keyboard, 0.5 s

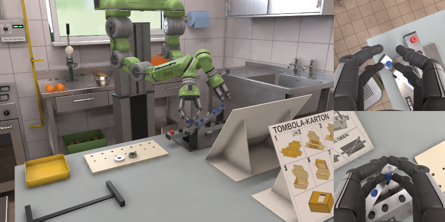R 95 399 1117, 0 87 -50, -100 0 0, 0, tips 18 -9 146, 18 4 146, -18 11 146, -18 -16 146. L 313 395 1441, 50 86 4, 9 0 -100, 21, tips 18 18 146, 18 -19 147, -18 -18 147, -18 18 147. Base. Camera 554, 0 31 95, 100 1 0

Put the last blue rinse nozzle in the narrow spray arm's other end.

R> a2 f7 s15
